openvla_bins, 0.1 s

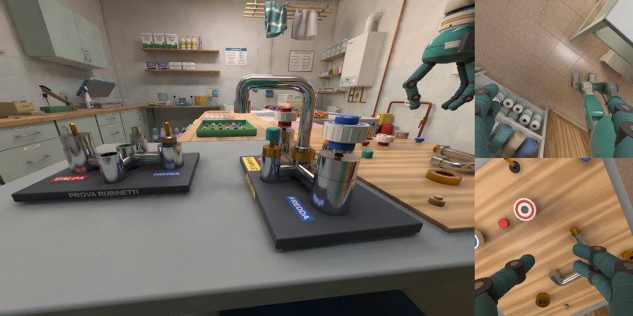R 473 -133 403, 2 94 34, 92 11 -37, 45, tips 0 -32 145, 12 31 146, -12 31 147. L -421 -43 -198, 0 94 34, 79 -21 58, 126, tips 0 75 145, 12 -74 147, -12 -74 147. Base. Head -38 20. Camera 1008, 0 -94 -34

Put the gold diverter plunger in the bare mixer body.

148 129 131 128 128 128 93 128 128 128 128 128 128 128 128 128 128 128 128 128 128 128 255 128 128 128 128 128 128 128 128 128 128 128 128 128 128
